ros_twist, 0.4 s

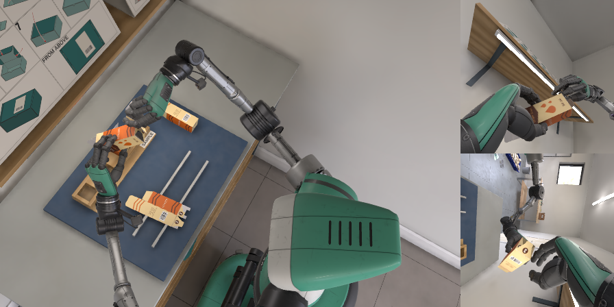R 614 -109 1278, 67 47 -57, -51 85 11, 14, tips 15 32 124, 24 61 125, 6 62 126, -10 40 66, -21 39 60. L 622 -55 1208, 13 -97 19, -52 -23 -82, 38, tips 15 -20 125, 24 -73 125, 6 -72 125, -10 -43 56, -22 -42 51. Base. Camera 274 420 2336, 6 -47 -88, -90 -41 16

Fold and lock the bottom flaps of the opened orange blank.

right_twist: {linear: {x: -0.002, y: -0.002, z: -0.006}, angular: {x: 0.00, y: 0.00, z: 0.00}}
right_gripper: {position: 0.015}
right_thumb: {thumb_x: 0.000, thumb_y: 0.000, thumb_z: 0.000}
right_index: {index_x: 0.000, index_y: 0.000, index_z: 0.000}
right_middle: {middle_x: 0.000, middle_y: 0.000, middle_z: 0.000}
right_ring: {ring_x: 0.000, ring_y: 0.000, ring_z: 0.000}
right_little: {little_x: 0.000, little_y: 0.000, little_z: 0.000}
left_twist: {linear: {x: 0.000, y: 0.000, z: 0.000}, angular: {x: 0.00, y: 0.00, z: 0.00}}
left_gripper: {position: 0.022}
left_thumb: {thumb_x: 0.000, thumb_y: 0.000, thumb_z: 0.000}
left_index: {index_x: 0.000, index_y: 0.000, index_z: 0.000}
left_middle: {middle_x: 0.000, middle_y: 0.000, middle_z: 0.000}
left_ring: {ring_x: 0.000, ring_y: 0.000, ring_z: 0.000}
left_little: {little_x: 0.000, little_y: 0.000, little_z: 0.000}
cmd_vel: {linear: {x: 0.000, y: 0.000}, angular: {z: 0.000}}
